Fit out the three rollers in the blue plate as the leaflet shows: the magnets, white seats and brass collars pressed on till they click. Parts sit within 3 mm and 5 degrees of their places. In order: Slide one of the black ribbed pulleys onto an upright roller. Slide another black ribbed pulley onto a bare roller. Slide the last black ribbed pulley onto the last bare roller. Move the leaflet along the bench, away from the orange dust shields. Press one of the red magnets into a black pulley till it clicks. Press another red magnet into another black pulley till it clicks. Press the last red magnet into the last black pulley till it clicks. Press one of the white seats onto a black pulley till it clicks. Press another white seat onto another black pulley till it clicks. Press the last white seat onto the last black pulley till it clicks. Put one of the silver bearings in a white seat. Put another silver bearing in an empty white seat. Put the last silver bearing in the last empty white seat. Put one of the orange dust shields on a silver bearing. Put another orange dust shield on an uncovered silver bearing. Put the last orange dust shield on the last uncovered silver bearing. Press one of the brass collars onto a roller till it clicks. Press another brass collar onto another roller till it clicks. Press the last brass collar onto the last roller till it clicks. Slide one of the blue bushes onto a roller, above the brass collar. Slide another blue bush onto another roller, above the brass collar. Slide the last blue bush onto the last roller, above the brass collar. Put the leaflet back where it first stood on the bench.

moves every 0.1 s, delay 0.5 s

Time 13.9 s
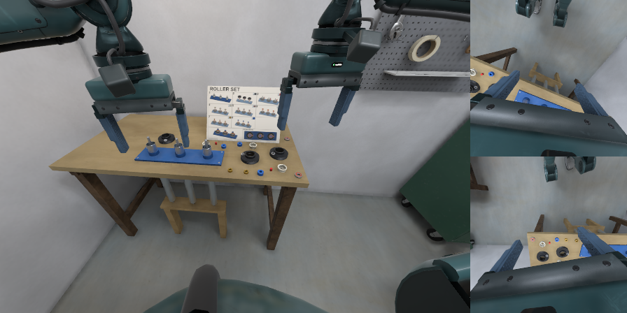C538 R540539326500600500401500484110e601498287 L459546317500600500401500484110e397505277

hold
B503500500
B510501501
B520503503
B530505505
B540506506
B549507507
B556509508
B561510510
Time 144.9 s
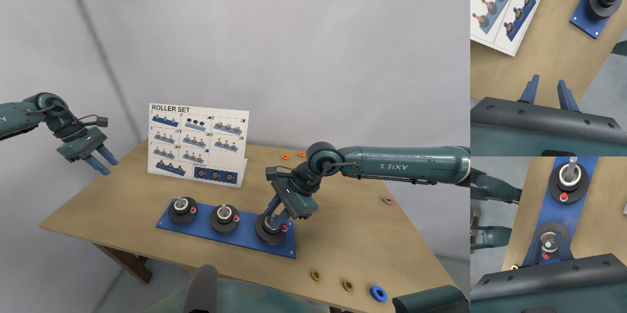C538 R525603309459591488472500596029e617542291 L396589348528596502507500400038e381533272

R499508499
R499510499
R499511499
R499512499
hold
R498513499
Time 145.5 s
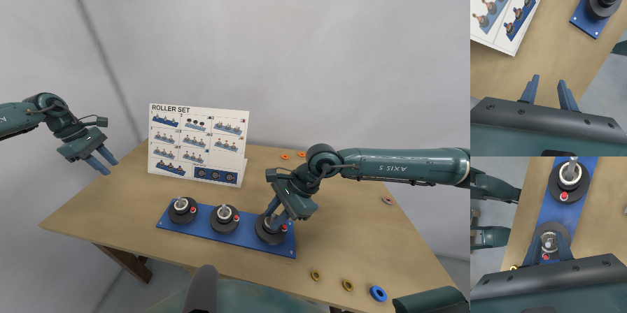C538 R525604309459590488472500596029e617542291 L396589348528596502507500400038e381533272

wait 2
R498507499
R498499499
R498483499
R500468499500500500519
R505464499500499500500
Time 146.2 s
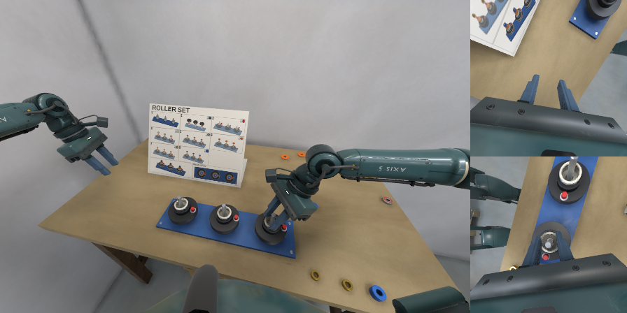C538 R525604309459590489472500596029e616542291 L396589348528596502507500400038e381533272

R511470498500498500500
R524483495500495501500
R538494491500492501500
R548500488499489501500
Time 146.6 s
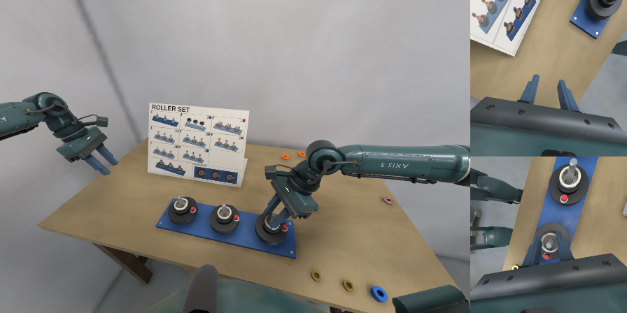C538 R525597308459591488472500596034e617540290 L396589348528596502507500400038e381532272

R552501486499488501500
R554501485499487501500
R555501483499487501500
R554501482500487500500
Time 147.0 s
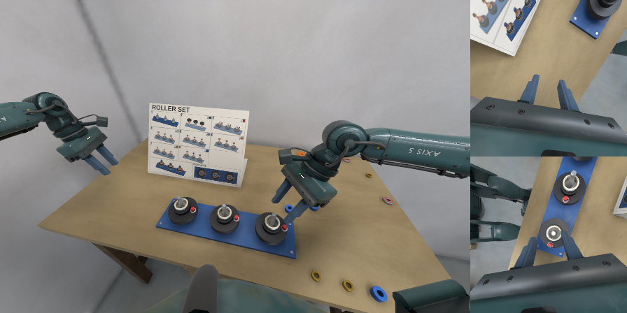C538 R534589306460590486466500594048e623539281 L396589348528596502507500400038e381533272

R554502481500487500500e506505456
R553503479499487500500e504508459 Le500500500
R553505478498487500500
R553506478499486500500
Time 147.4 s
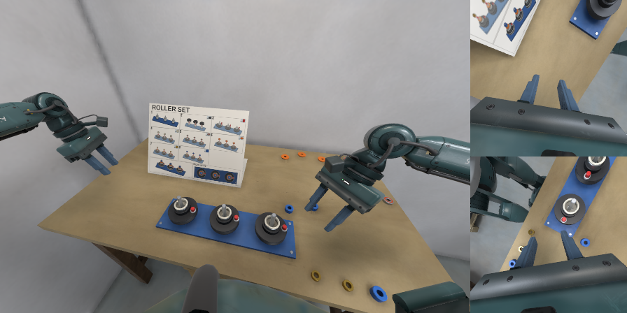C538 R556589300461589477450500587048e631542260 L396589348528596502507500400038e381533272

R553507476499486500500
R551509475499487500500
R550511473499487500500e496491470
R549515472498487500500e495480474 Le500499500
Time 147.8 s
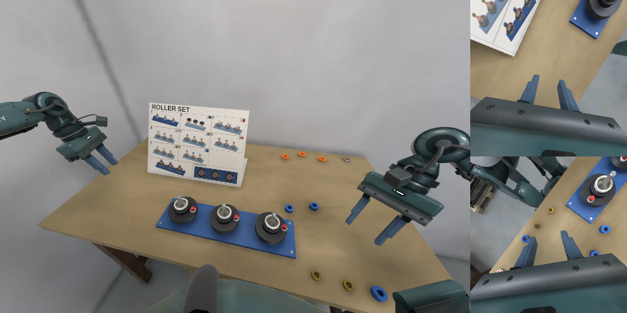C538 R577590291465589470435500576048e633544242 L396589348528596502507500400038e381532272

R548518472498487500500e495473479
R545522473499488500500e495477484
R541525474500489499500e495484487
R534530478500490499500e497492492
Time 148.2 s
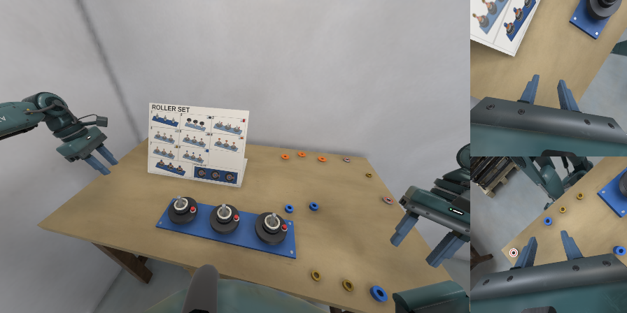C538 R598594280470588463422499563048e632544228 L396589348528596502507500400038e381532272

R525531483499492499500e499498498
R515529489e501500503
R508525494500498500500e502503506
R504519498
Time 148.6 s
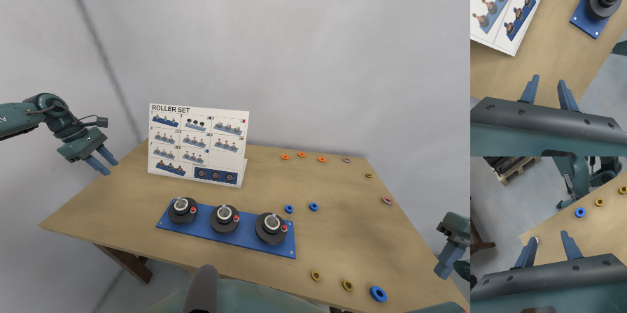C538 R617602269476587457413500548048e629535221 L396590348528596502507500400038e381532272

R502513499500499500500
R501506499
hold
hold
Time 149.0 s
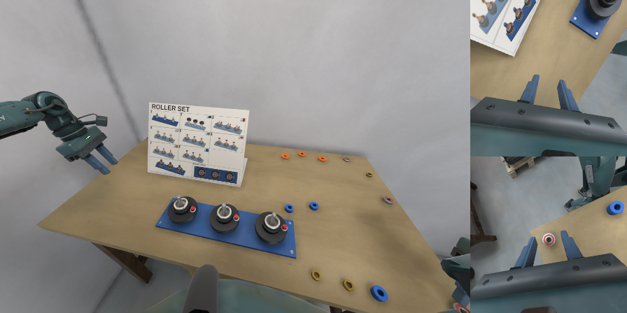C538 R624614263479587454409500542048e630534221 L396589348528596502507500400038e381532272

R499502501
R499504501
R499507500
R500508500
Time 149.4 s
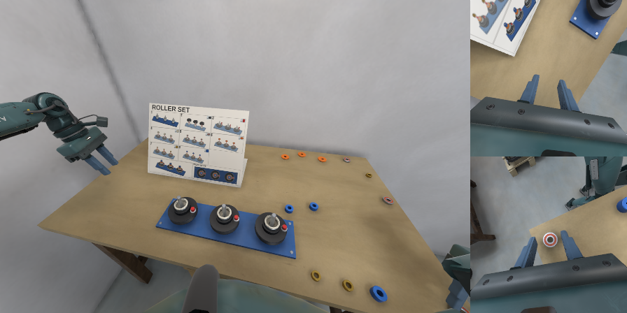C538 R625617263479586454409500541048e630535223 L396589348528596502507500400038e381532272

R500507500
R500505500
R499504500
hold
R500501500
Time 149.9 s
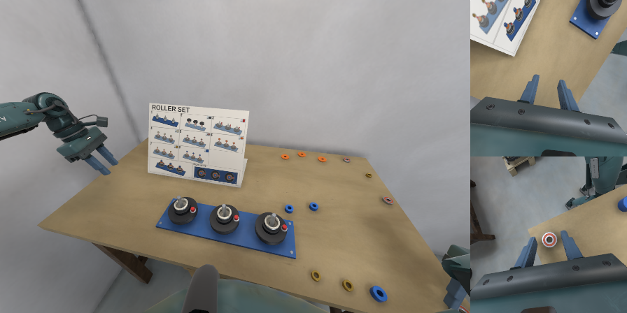C538 R624619263479586454409500541048e630535224 L396589348528596502507500400038e381532272

hold
R500500500500500500460
R500500500500500500460
R500500500500500500460
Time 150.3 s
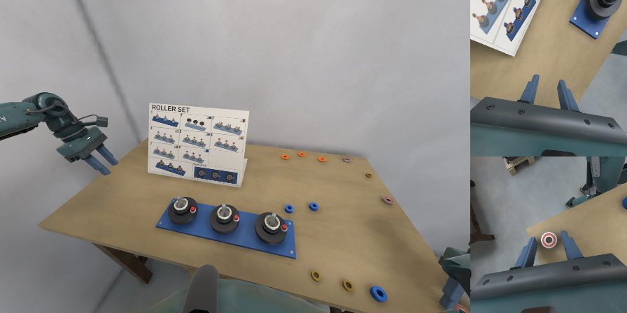C538 R624621263479586454409500541048e631535225 L396589348528596502507500400038e381532272

R500500500500500500465
hold
hold
hold
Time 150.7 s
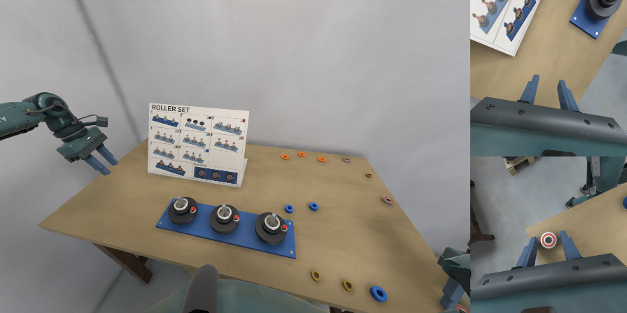C538 R624622263480587454409500541031e631535225 L396589348528596502507500400038e381532272

hold
R500494500
R499486500
R495473502500502500500
R489463505500503500500e496497486
R478458510500506500500e497501490
R467459515500508500500
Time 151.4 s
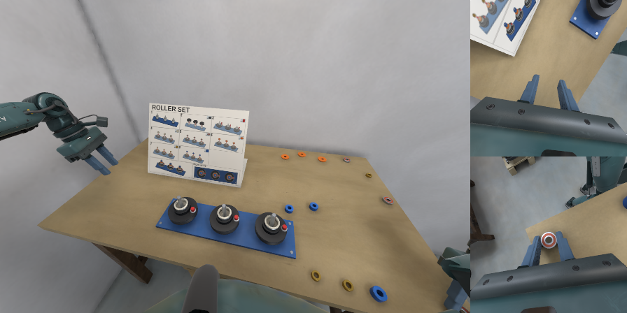C538 R624621263480587454409500541030e630535224 L396589348528596502507500400038e381532272

R459465519499511501500
R453472521499512501500
R450478523499514501500
R448482524500514501500
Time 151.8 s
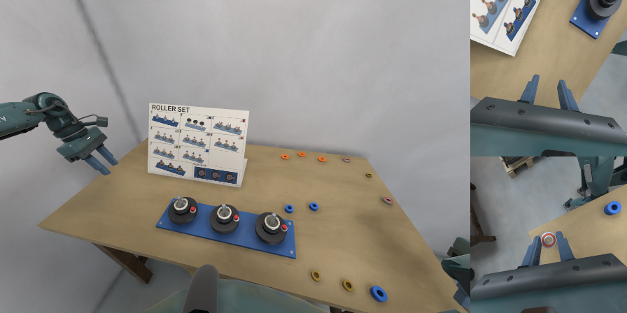C538 R620607265478587456411500545030e629534220 L396589348528596502507500400038e381532272

R447486524500514501500
R446489524500514501500e506509528
R446492525500515501500e505510532
R446493525500515501500
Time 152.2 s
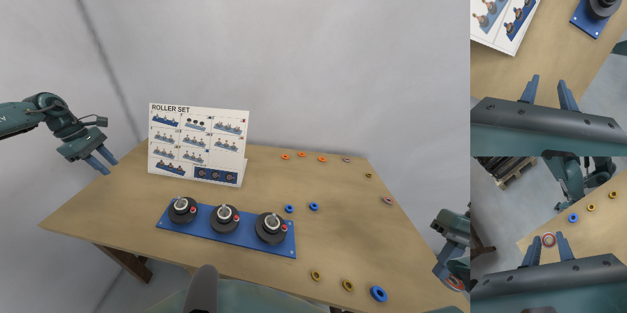C538 R601595274471587460419501559030e630535224 L396589348528596502507500400038e381532272

R446495525500515501500
R445496525500515501500
R446498525500515501500
R446499525500515500500
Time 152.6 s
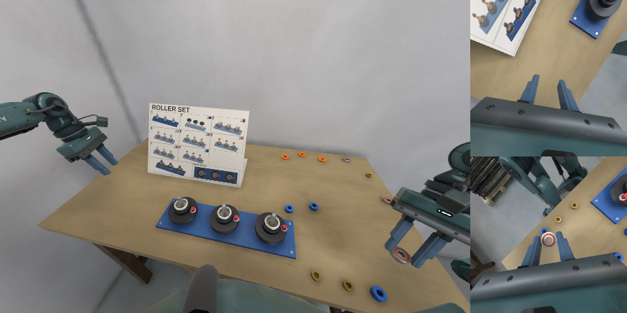C538 R580590284464587466433501574030e633538236 L396589348528596502507500400038e381532272

R446500525500515500500
R447501524500514501500
R452503522500513501500
R459505520501512501500e481504539
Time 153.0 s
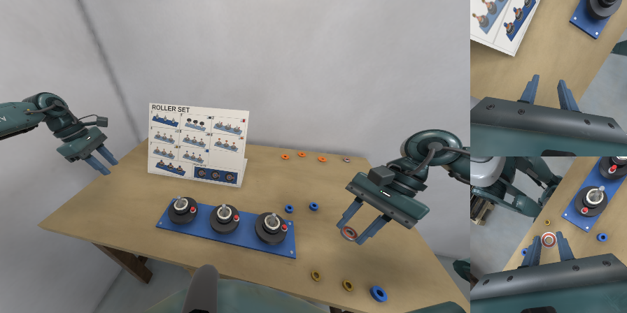C538 R558588294457587474450501586030e632541254 L396589348528596502507500400038e381532272

R467507516501509501500
R476508512501507500500
R486509507500504500500
R494508503500502500500
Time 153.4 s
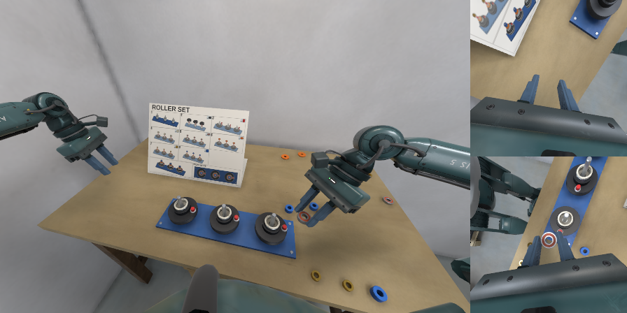C538 R537589304453587483468501595030e626545275 L396589348528596502507500400038e381532272

R498505501
hold
hold
hold
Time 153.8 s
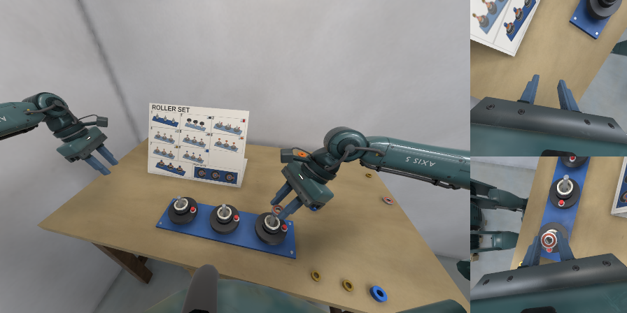C538 R527592309452587488477501597030e621546284 L396589348528596502507500400038e381532272

R500500499
R500501498
R500502499
R500503499
R500503500
R500504500
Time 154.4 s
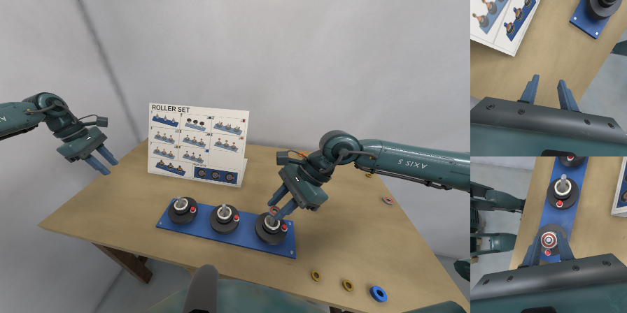C538 R526593310452587489478500598030e620547285 L396589348528596502507500400038e381532272

R500505500
R500507500
R500509500
R500510500
